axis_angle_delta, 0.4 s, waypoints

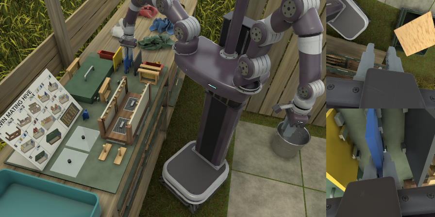R 104 -618 107, 22 13 -97, -51 86 0, 13. L 138 436 335, -1 1 -100, 78 63 0, 24. Base. Camera 969 544 1151, -49 -47 -73, -71 70 3

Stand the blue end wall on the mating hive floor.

right position: 0.0 0.0 2.7; gripper: 0.0
left position: 0.0 -0.1 0.0; rotation: -0.66 0.75 -0.03 0.1
base: 0.0 0.0 0.0
